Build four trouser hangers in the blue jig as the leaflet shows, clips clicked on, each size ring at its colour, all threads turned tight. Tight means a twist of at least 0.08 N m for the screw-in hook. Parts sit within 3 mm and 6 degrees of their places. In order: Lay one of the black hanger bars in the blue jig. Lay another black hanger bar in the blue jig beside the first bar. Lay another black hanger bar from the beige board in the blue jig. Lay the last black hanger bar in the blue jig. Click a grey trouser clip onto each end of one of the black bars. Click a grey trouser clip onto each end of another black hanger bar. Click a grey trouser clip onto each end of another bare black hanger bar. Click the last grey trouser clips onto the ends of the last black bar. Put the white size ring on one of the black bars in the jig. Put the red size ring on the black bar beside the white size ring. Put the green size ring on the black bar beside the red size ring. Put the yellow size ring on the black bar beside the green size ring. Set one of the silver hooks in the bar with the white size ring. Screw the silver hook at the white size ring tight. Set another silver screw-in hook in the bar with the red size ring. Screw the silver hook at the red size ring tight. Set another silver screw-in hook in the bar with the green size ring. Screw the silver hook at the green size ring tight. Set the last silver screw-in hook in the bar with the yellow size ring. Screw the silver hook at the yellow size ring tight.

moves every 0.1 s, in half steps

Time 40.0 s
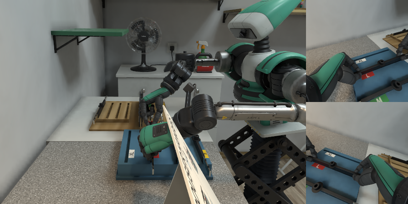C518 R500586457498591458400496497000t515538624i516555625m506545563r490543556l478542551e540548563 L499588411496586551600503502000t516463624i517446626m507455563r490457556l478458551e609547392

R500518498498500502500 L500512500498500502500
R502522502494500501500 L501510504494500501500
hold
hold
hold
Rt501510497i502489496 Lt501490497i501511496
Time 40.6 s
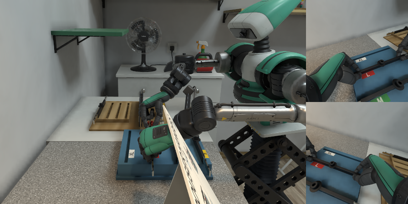C518 R500589457497589455400496498000t515538624i516555625m506545563r490543556l478542551e539550565 L499590411496587548600504502000t516463624i517446626m507455563r490457556l478458551e610547392

R502500498500500498500t501500500i500499500 Lt499500500i500501500
Rt500499500i500501500 L500498502t500501500i500499500
Rt500499500i500502500 Lt501501500i501499500
R500498500t500498500i500502500 Lt501502500i500498500
R500494500t500501500i500499500 L502494500t501499500i500501500
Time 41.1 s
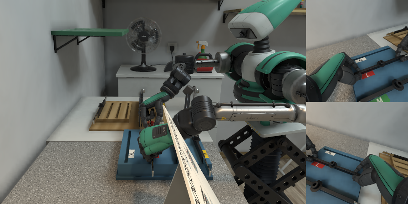C518 R500589457498589455400497498000t515536624i516558626m506545563r490543556l478542551e540550564 L499590411496587548600504502001t515466624i517444626m507455563r490457556l478458551e610547392

R500478502t500496500i499504500m500500501r500500501l500500501 L502478500t500504499i499495499m500500501r500500501l500500501
R497464506t500496500m500498504r500500503l501498503 L499464504t500504500i499494499m500501505r500501502l501502503
R482462531t500495500m500499503r500499504l501497504e497478528 L482462529498500500500m500501504r500502506l501503504
R467470559m500499507r500498507l500499504e495484552 L467468559496500499500t500501500m500501507r500501504l500501503
R452476585498500500500m500500505r500500504l500500502e495490572 L452474585494500499500m499500504l500501502
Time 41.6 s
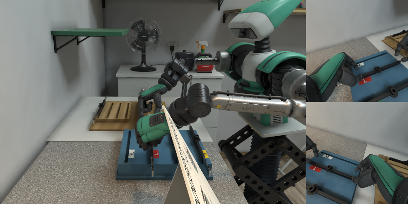C518 R497582462498590455400496498007t515531624i515562626m506544567r490541560l478540555e539547569 L496583417496588547600503502008t515470624i516438625m507456568r490459561l478460555e606547392

R444480593m500500503r500501503l500500502e500496579 L444476595494500499500m499499504r500500502l500500502
R441480599m500500502r500500502 L441478599494500499500m500500502
R444486597500500498500m500500502r500500502l501500502 L444484597494498499500m500500502r500500502l501500502e423492522
R444492597 L445490598494498499500m500500502r500500502e424494527
R443494597m500500502r500499501l501500502 L443490599494498501500m500500502r500500502l501500502e423494533
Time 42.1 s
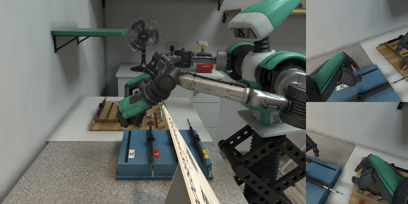C518 R482578486499589455400498498007t515531624i515562626m507543572r490542565l478540558e540547589 L481578441497590542600502502007t515469624i516437625m506456572r490459563l479461557e588547397

R443498599m500500502r500499501 L443496599494500499500r500500502l500500502
R443498599498500500500 L443496599494500501500
R441500599l500499501e517504550 L443500599494500499500m500500501r500501501
R441500599r500500501e516500544 L443500599494498499500r500501501
R443498599500500498500 L443498599494498501500
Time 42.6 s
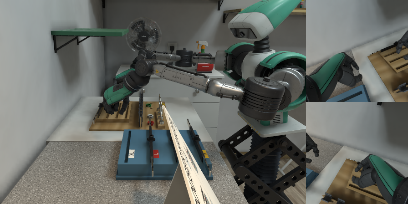C518 R467578511499589454400498497007t515531624i515562626m507543574r490540566l478539560e544548602 L466578467499593537600500502007t515469624i516437625m506456574r490460566l478461559e567546410

R443502599 L445502600492500501500
R443506597 L443506599494500501500
R443512597 L443510599494498499500e436490594
R443518597498500500500 L443516597494498499500e443490601
R443522597 L444520595494500501500e449494611
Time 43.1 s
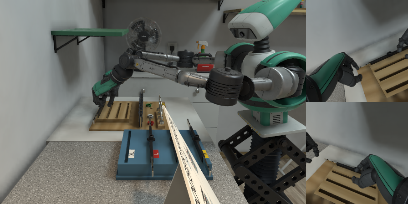C518 R452580536501589454400500497007t515531624i515562626m507543574r490540566l478539560e546551608 L452580492500595531600499503007t515469624i516437625m506456574r490460566l478461559e549544433

R446526594 L447526592494500501500
R452528583 L452528585494498501500
R467522557 L467524559
R482512529 L482514529
R494502509 L493504507500500502500
